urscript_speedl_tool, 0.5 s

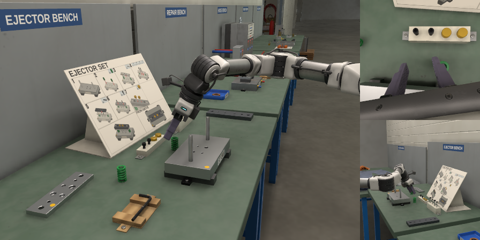R -39 357 930, -48 87 6, 12 0 99, 45. Base. Camera 435, -1 32 95, 100 2 0

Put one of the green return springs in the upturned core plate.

speedl(in_tool([-0.012, 0.078, -0.027, 0.62, 0.00, -0.87]), a=5)
rq_move(150)
set_base([0.000, 0.000, 0.000])
